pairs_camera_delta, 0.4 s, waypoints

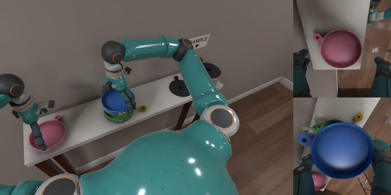R -122 12 680, -6 66 75, 85 44 -31, 126, tips 0 -76 144, 12 75 145, -12 75 145. L -410 123 635, -5 67 74, 41 69 -59, 126, tips 0 88 138, 12 -87 138, -12 -87 138. Base. Camera 651, 6 -66 -75

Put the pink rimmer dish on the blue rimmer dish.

R: position x=-11 y=-22 z=+23 grip=-7 thumb thumb_x=+0 thumb_y=+27 thumb_z=+7 index index_x=+0 index_y=-21 index_z=+6 middle middle_x=+0 middle_y=-21 middle_z=+6 | L: position x=-3 y=+30 z=+37 thumb thumb_x=+0 thumb_y=+0 thumb_z=+0 index index_x=+0 index_y=+0 index_z=+0 middle middle_x=+0 middle_y=+0 middle_z=-1
